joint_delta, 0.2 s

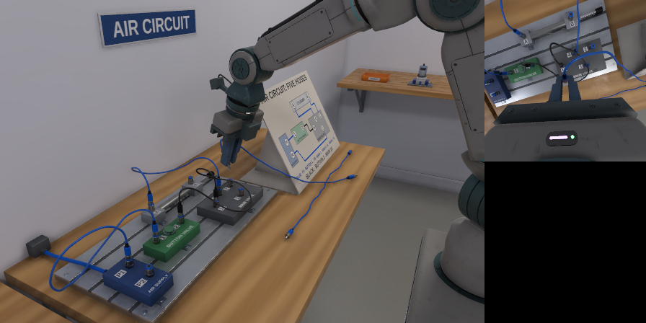R joints -45 23 -47 104 17 44 5, 589 52 176, 29 -6 -96, -22 -97 -1, 11. Torso joints 485. Base. Camera 185 715 516, 44 -80 -41, -87 -49 0

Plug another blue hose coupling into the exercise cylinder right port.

R573506554492537423381490 B500500500
